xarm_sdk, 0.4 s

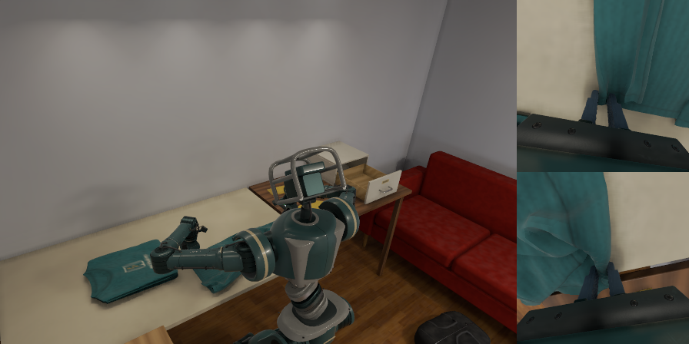R 490 -328 795, 0 0 -100, 100 -1 0, 17. L 469 265 797, 0 -1 -100, -100 -1 0, 18. Base. Camera -737 772 1944, 72 -52 -46, -56 -82 5
right.set_servo_cartesian([490.3, -327.5, 795.0, -179.9, -0.3, 89.6])
right.set_gripper_position(132)
left.set_servo_cartesian([468.6, 265.0, 796.9, -179.8, -0.4, -89.6])
left.set_gripper_position(136)
base.move(0.0, 0.0, 0.0)

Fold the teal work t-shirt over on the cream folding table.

right.set_servo_cartesian([481.8, -327.4, 794.3, -179.8, -0.2, 89.5])
right.set_gripper_position(56)
left.set_servo_cartesian([460.2, 264.6, 794.8, -179.6, -0.4, -89.7])
left.set_gripper_position(29)
base.move(0.0, 0.1, 0.0)
